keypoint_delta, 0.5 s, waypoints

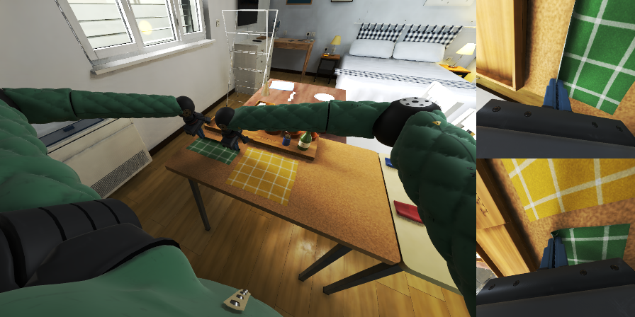R -11 507 607, 16 94 31, -44 35 -83, 2. L -196 507 706, 16 94 31, -44 35 -83, 2. Base. Camera 527, 0 69 72, 100 0 0

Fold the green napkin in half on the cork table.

R505483509506499515473515453 L505483511473515450506500513 B500500499
